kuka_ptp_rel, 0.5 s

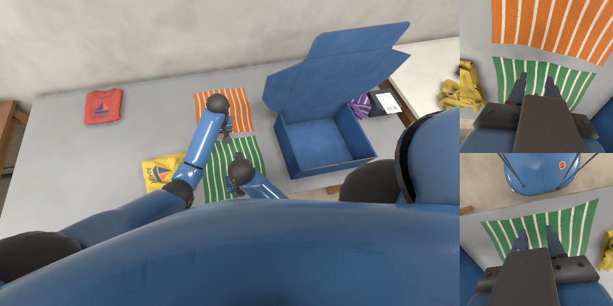R joints -40 -21 131 0 -111 -139, 245 -77 856, 0 -1 -100, 2 100 -1, 40. L joints -34 22 86 0 -107 32, 482 -53 869, 0 0 -100, -2 -100 0, 40. Torso joints 692. Base. Camera 88 -12 1594, 39 -8 -92, -20 -98 0

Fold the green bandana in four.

R: PTP_REL {A1 -1.71, A2 -0.33, A3 -1.18, A4 0.02, A5 1.51, A6 1.71}
L: PTP_REL {A1 -1.81, A2 2.58, A3 -7.54, A4 -0.09, A5 4.67, A6 1.79}
